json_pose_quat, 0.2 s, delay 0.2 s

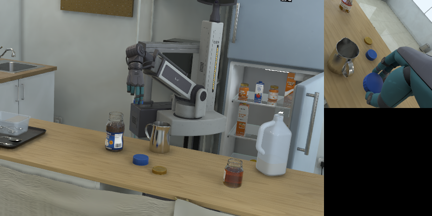R 334 -428 201, 1 1 -100, 95 -30 0, 35, tips 15 18 122, 24 69 123, 6 68 123, -8 29 65, -17 31 57. Camera 2076 -1175 670, -87 43 -25, 43 90 8
{"arm": {"position": [0.334, -0.428, 0.201], "rotation": [0.003, -0.806, -0.592, -0.005], "gripper": 0.035, "thumb": [0.015, 0.018, 0.122], "index": [0.024, 0.069, 0.123], "middle": [0.006, 0.068, 0.123], "ring": [-0.008, 0.029, 0.065], "little": [-0.017, 0.031, 0.057]}}

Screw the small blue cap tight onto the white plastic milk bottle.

{"arm": {"position": [0.415, -0.375, 0.216], "rotation": [-0.008, -0.762, -0.647, -0.017], "gripper": 0.020, "thumb": [0.016, 0.036, 0.118], "index": [0.023, 0.060, 0.121], "middle": [0.006, 0.059, 0.120], "ring": [-0.008, 0.029, 0.063], "little": [-0.016, 0.031, 0.057]}}
